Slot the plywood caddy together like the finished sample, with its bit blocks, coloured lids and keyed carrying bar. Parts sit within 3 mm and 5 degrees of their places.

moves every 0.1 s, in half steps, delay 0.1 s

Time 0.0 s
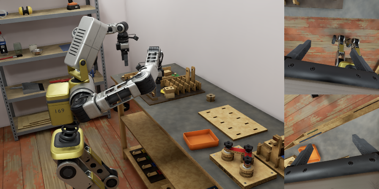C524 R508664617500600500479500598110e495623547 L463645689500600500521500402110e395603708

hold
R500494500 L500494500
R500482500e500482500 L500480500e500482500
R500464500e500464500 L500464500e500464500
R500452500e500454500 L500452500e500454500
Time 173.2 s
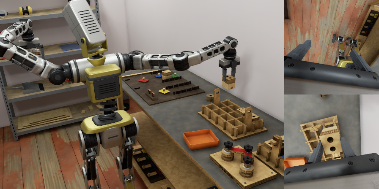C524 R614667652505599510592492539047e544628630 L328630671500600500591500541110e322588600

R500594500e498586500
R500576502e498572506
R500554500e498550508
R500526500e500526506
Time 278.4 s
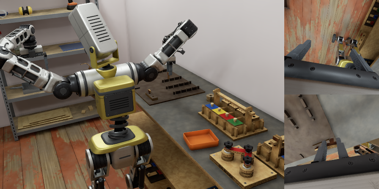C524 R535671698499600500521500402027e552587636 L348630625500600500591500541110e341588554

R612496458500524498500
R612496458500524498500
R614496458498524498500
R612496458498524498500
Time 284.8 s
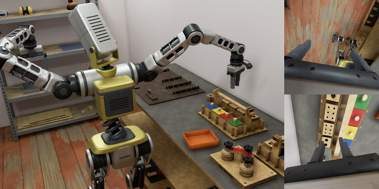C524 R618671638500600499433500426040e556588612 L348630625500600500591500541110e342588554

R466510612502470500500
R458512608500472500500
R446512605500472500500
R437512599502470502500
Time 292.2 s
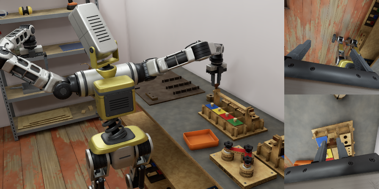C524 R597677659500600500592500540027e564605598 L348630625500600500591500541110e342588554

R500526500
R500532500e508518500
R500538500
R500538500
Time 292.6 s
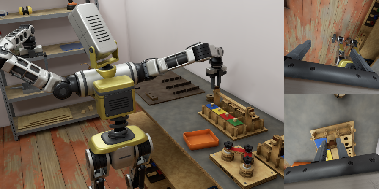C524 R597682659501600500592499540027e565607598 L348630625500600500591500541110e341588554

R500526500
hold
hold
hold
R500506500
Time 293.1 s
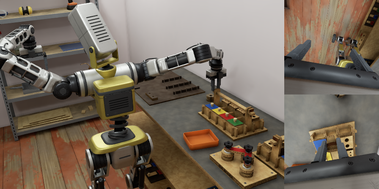C524 R598685659501600500592499540027e565609598 L348630624500600500591500541110e341588554

R500502502500500502513
R500500502
hold
hold
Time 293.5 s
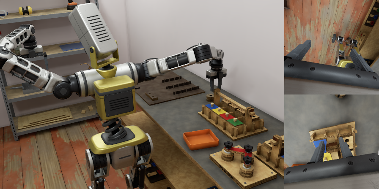C524 R598685659500600500592500540040e565609598 L348630625500600500591500541110e341588554

R500496500
R500478500
R498456498
R494432496
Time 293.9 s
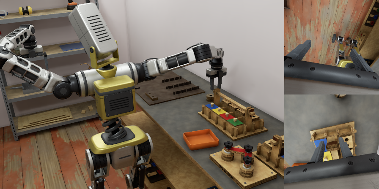C524 R597682659500600500592500540040e565608598 L348630625500600500591500541110e341588554

R486416493
R465412486
R447420479e478492455
R449440479e495528454
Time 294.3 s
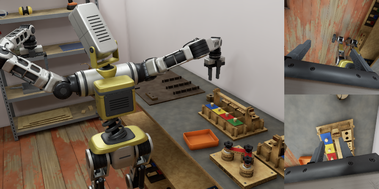C524 R592664657500600500592500540040e561601594 L348630625500600500591500541110e342588554

R467464484e506544466
R484484493e507528486
Re502510496
hold
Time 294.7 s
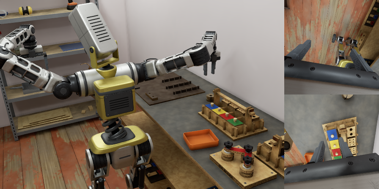C524 R586657654500600500592500540040e561607587 L348630625500600500591500541110e342588554

hold
hold
hold
hold
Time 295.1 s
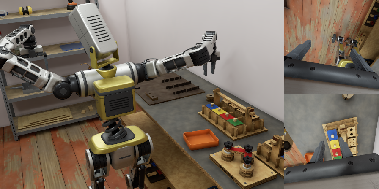C524 R586657654500600500592500540040e561607587 L348630625500600500591500541110e342588554

hold
hold
hold
hold
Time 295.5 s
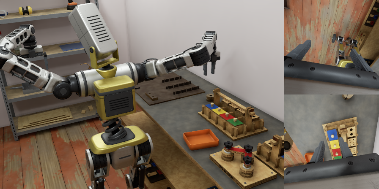C524 R586657655500600500592500540040e561607587 L348630625500600500591500541110e342588554

done
